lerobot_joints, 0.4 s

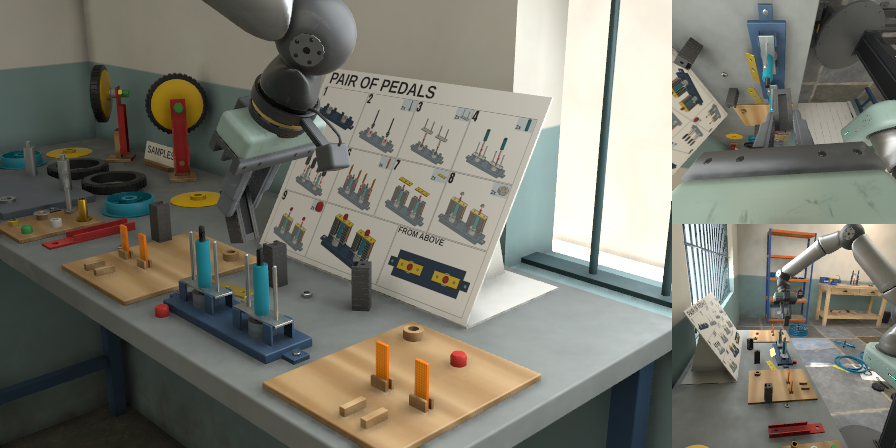R joints 46 39 5 86 20 80 35, 461 -273 940, -4 55 -83, -100 -9 -1, 24. Torso joints 483. Camera -54 -1015 1196, 63 71 -30, 75 -67 -1
{"j1.pos": 45.8, "j2.pos": 39.4, "j3.pos": 4.7, "j4.pos": 86.2, "j5.pos": 20.2, "j6.pos": 80.5, "j7.pos": 35.3, "grip.pos": 22, "t1.pos": 483.4}

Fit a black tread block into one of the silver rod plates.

{"j1.pos": 50.7, "j2.pos": 53.5, "j3.pos": 6.7, "j4.pos": 69.6, "j5.pos": 28.2, "j6.pos": 95.7, "j7.pos": 37.9, "grip.pos": 0, "t1.pos": 483.5}
